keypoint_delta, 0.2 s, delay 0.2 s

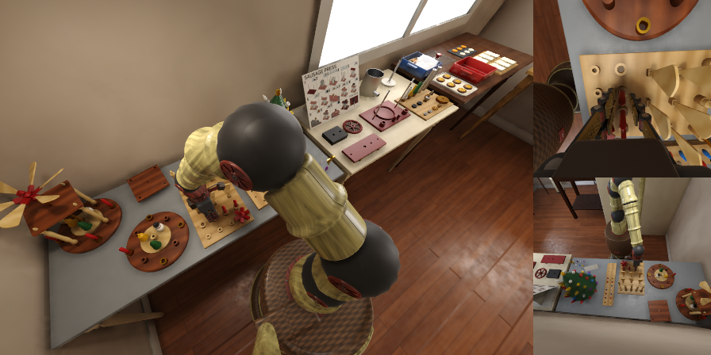R -230 775 319, 1 100 1, -54 0 84, 28. Base. Camera 1590, 0 84 54, 100 0 0

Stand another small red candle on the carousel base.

R500500500485500523515500476 B500500500
